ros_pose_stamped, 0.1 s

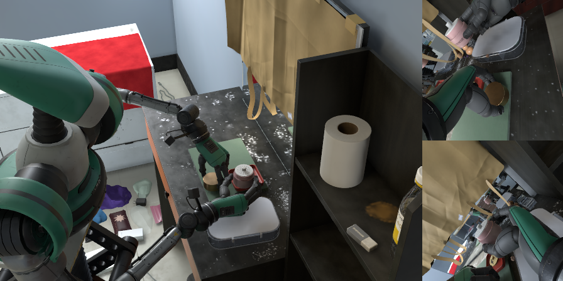R 450 249 137, 17 99 1, 99 -17 0, 53, tips 15 13 124, 24 80 125, 6 80 125, -10 43 56, -22 42 51. L 347 349 36, 1 1 -100, -82 58 0, 57, tips 15 -7 125, 24 -78 126, 6 -79 125, -10 -40 66, -22 -39 59. Camera 560 -886 1181, -13 77 -62, 99 14 -4
right_pose: {position: {x: 0.4504, y: 0.2489, z: 0.1370}, orientation: {x: -0.537, y: -0.455, z: -0.543, w: 0.458}}
right_gripper: {position: 0.0528}
right_thumb: {thumb_x: 0.0154, thumb_y: 0.0127, thumb_z: 0.1242}
right_index: {index_x: 0.0237, index_y: 0.0805, index_z: 0.1254}
right_middle: {middle_x: 0.0059, middle_y: 0.0804, middle_z: 0.1253}
right_ring: {ring_x: -0.0102, ring_y: 0.0431, ring_z: 0.0559}
right_little: {little_x: -0.0218, little_y: 0.0416, little_z: 0.0509}
left_pose: {position: {x: 0.3475, y: 0.3490, z: 0.0363}, orientation: {x: -0.461, y: 0.887, z: 0.001, w: 0.005}}
left_gripper: {position: 0.0566}
left_thumb: {thumb_x: 0.0149, thumb_y: -0.0070, thumb_z: 0.1246}
left_index: {index_x: 0.0238, index_y: -0.0785, index_z: 0.1256}
left_middle: {middle_x: 0.0063, middle_y: -0.0787, middle_z: 0.1252}
left_ring: {ring_x: -0.0099, ring_y: -0.0401, ring_z: 0.0658}
left_little: {little_x: -0.0217, little_y: -0.0391, little_z: 0.0593}

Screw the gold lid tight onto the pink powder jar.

right_pose: {position: {x: 0.4505, y: 0.2489, z: 0.1371}, orientation: {x: -0.537, y: -0.455, z: -0.543, w: 0.458}}
right_gripper: {position: 0.0378}
right_thumb: {thumb_x: 0.0196, thumb_y: 0.0537, thumb_z: 0.1122}
right_index: {index_x: 0.0215, index_y: 0.0590, index_z: 0.1210}
right_middle: {middle_x: 0.0056, middle_y: 0.0626, middle_z: 0.1201}
right_ring: {ring_x: -0.0104, ring_y: 0.0434, ring_z: 0.0558}
right_little: {little_x: -0.0214, little_y: 0.0416, little_z: 0.0508}
left_gripper: {position: 0.0381}
left_thumb: {thumb_x: 0.0164, thumb_y: -0.0353, thumb_z: 0.1206}
left_index: {index_x: 0.0228, index_y: -0.0678, index_z: 0.1235}
left_middle: {middle_x: 0.0063, middle_y: -0.0656, middle_z: 0.1217}
left_ring: {ring_x: -0.0099, ring_y: -0.0402, ring_z: 0.0628}
left_little: {little_x: -0.0207, little_y: -0.0391, little_z: 0.0563}
